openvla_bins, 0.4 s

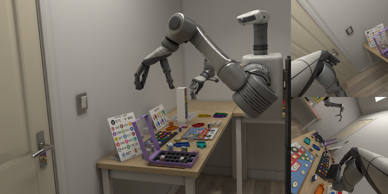R 334 -22 2323, -45 89 2, -50 -23 -84, 33, tips 13 15 134, 17 81 135, 7 48 68, -11 47 60. L 39 -42 1219, 6 99 16, 93 0 -37, 104, tips 9 10 133, 25 -112 135, 7 -113 135, -11 -113 131. Base. Camera 609, -6 -99 -16

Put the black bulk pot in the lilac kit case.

70 108 66 103 117 127 44 128 128 128 128 128 128 128 128 128 128 128 128 128 128 128 128 128 128 255 128 128 128 128 128 128 128 128 128 128 128 128 128 128 128
